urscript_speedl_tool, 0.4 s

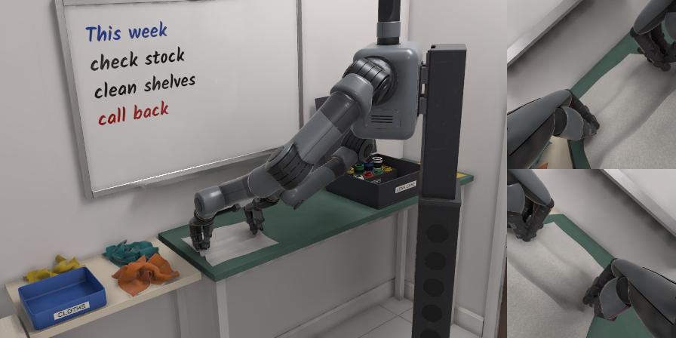R -31 722 1574, -2 100 0, -63 -1 78, 0, tips 13 48 118, 23 41 121, 6 57 123, -13 48 121. L -188 723 1479, -1 100 1, 42 1 -91, 0, tips 15 -49 123, 24 -53 126, 6 -53 125, -13 -48 121. Base. Camera 740, -1 30 95, 100 5 0

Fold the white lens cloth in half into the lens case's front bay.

speedl(in_tool([0.000, 0.001, -0.026, -0.01, -0.01, 0.00]), a=5) # right
rq_move(255) # right
set_thumb([-0.010, -0.054, 0.027]) # right
set_index([0.005, 0.056, 0.024]) # right
set_middle([0.000, 0.017, 0.007]) # right
set_ring([-0.002, 0.029, 0.003]) # right
speedl(in_tool([0.000, -0.002, -0.025, 0.02, 0.00, 0.00]), a=5) # left
rq_move(255) # left
set_thumb([-0.011, 0.080, 0.040]) # left
set_index([0.005, -0.056, 0.024]) # left
set_middle([0.000, -0.034, 0.010]) # left
set_ring([-0.001, -0.024, 0.000]) # left
set_base([0.000, 0.000, 0.000])
